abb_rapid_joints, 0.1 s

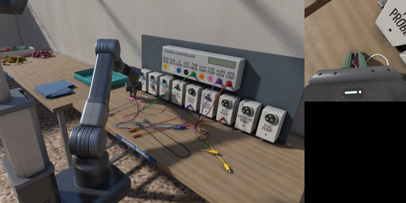R joints -37 54 60 16 42 -33, 643 419 15, 23 41 -88, 87 -49 0, 18. Torso joints 395. Base. Camera -241 -637 615, 65 63 -43, 70 -71 1
MoveAbsJ [-37.4,53.7,59.9,16.1,41.7,-32.9], vmax, fine, tool0;
g_MoveTo 18.1;
Set_torso [395.0];
Set_base [0.0,0.0,0.0];

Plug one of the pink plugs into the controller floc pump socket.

MoveAbsJ [-37.0,52.8,61.6,16.5,41.0,-33.6], vmax, fine, tool0;
Set_base [-0.1,0.0,0.0];
